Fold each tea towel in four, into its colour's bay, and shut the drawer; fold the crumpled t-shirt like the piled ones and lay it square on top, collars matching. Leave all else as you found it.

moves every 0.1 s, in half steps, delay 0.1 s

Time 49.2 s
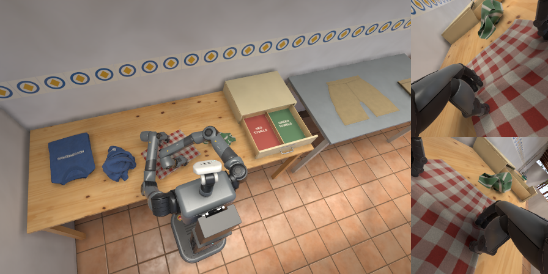C560 R483889417501600501578499562041t516514623i526571625m506572625r485570621e532798427 L451890457501600501422502437042t516485623i526424625m506428624r485430621e441853357

Rt500506500i499495500m500495500r500495500 L498508499t500495500i500505500m500504500r500505500
R501506502t500506500i499494500m500495500r500495500 Lt500495500i499505500m500504500r500505500
Rt501506500i499494500m500495500r500495500 L498510499t501495500i499506500m500504500r500505500
R501508502t501507500i499494500m500495500r500495500 Lt501495500i499506500m500504500r500505500
Rt501507500i499494500m500495500r500495500 Lt500494500i499506500m500504500r500505500
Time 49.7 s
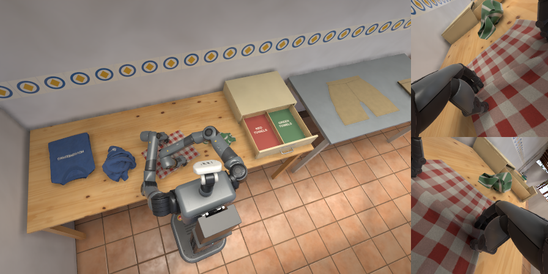C560 R484889417501600501578499563030t516518624i525564625m506565625r486562621e533798428 L451890457501600501422502438032t516480624i526429625m506434624r486438621e441853357

Rt501507500i499493500m500495500r500495500 Li499507499m500504500r500505500
Rt500507500i499493499m500494500r500495500 Lt500494500i499507499m500504500r500505500
Rt500507500i499492499m500494500r500495500 Lt500494500i499507499m500504500r500505500
R500506500t500508500i499493499m500494500r500495500 L498510501t501494500m500504500r500505500
Rt500508500i499494500m500494500r500495500 Lt501494500i500504500m500504500r500505500
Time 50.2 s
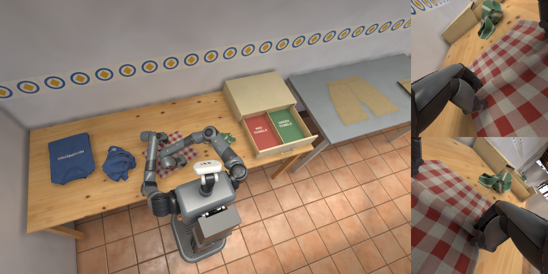C560 R483888417501600501578499563016t516523624i524555625m506557625r487555621e532798427 L451890456501600501422502437019t516475624i525438624m506440624r487445621e441853357

R501508502t500509500i499494499m500494500r500495500 L499508502t500493499i500504500m500505500r500505500
Rt501504499m500494499r500495500 Lt500493499m500505500r500505500
Rt501513497i499494498m500496498 Lt500493500i500504500m500505500
R502508501t503527491i499486494m500493496 Li500504500m500505500
Rt505538484i498480490m500490494 L498510499t500495500i500504500m500505500
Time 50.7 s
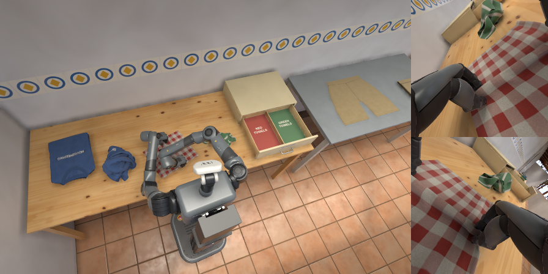C560 R484888417501600501578499562006t516528624i524549625m506550625r487548621e532798427 L451890457501600501422502438006t516468624i524443624m506447625r487452621e441853357

Rt505539483i498479489m500489494 Lt500492500i500505500m500505500
Lt500497499i499506500
L498510501i499506499
Lt501493499
Rm500488494 Lt502479494i499509496m500506497
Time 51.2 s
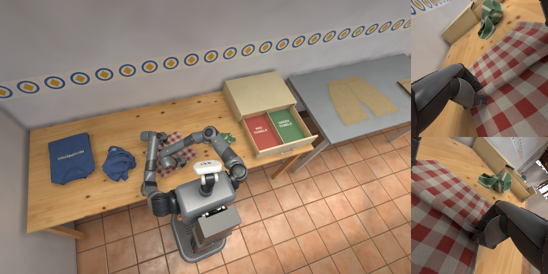C560 R484888417501600502578498562001t516532624i524549624m506550625r487548621e532798427 L451890457501600501422502437002t516467625i524447626m506451626r487453621e441853357

R499506502 Lt504466487i499515493m500509495
Lt506459480i498519490m500512493
Rt506537483m500488493
R502508501
Li498520490
hold
Lt506461480
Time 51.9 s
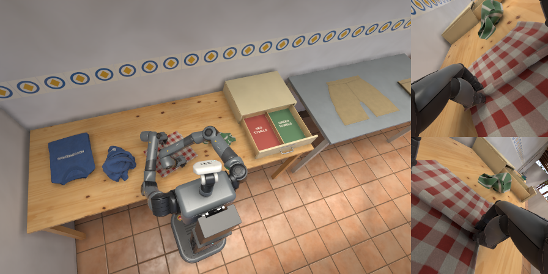C560 R484888417501600502578498562001t516532624i524549624m506550625r487548621e532798427 L451890457501600501422502437000t516463624i524449625m506451625r487453621e441853357

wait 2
R500500500 L498500499
R499488502 L498490499
R499476502 L498476501
R502466501 L499464502
R502462499 L501458498
R501460498 L501460498
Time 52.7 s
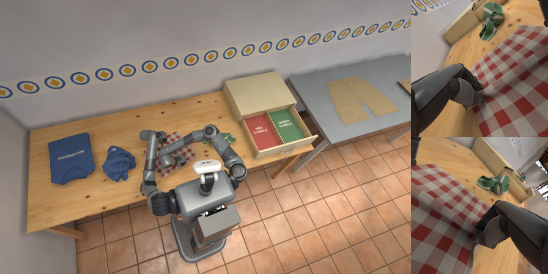C560 R484884418501600501578498563000t516533623i524549624m506550625r487548621e533795428 L451885457501600501422502437000t516462624i524449625m506451625r487453621e440852358

R500462500e502470501 L500462500e497498503
R499462502e499460498 L500462500e495500509
R500462500e502462499 L500460500
R500462500e502472499 L500462500
R500468500e502476499 L501468498
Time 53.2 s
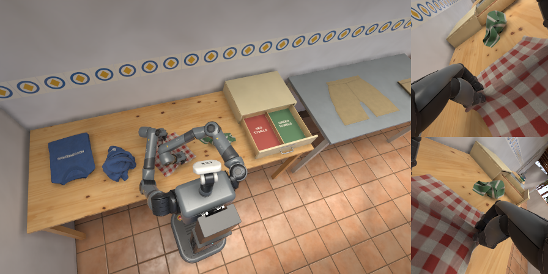C560 R483873417501600501578498563000t516533623i524549624m506550625r487548621e534786428 L451875456501600501422501437000t516462624i524449625m506451625r487453621e439851360

R502478501e497476495 L501478498
R500488500 L500488500
hold
hold
hold
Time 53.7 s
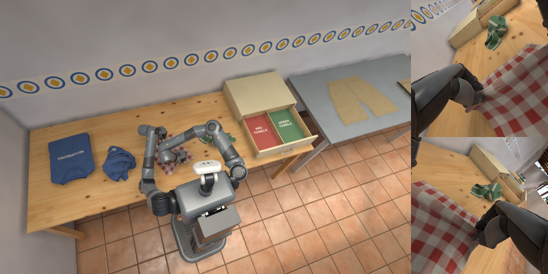C560 R483868417501600501578498563000t516533623i524549624m506550625r487548621e535782428 L451870456501600501422501437000t516462624i524449625m506451625r487453621e438850361

hold
R500508500 L502506501
R500516500 L502514501
R500524500 L500524500
R500528500 L500530500
R501530498 L500532500
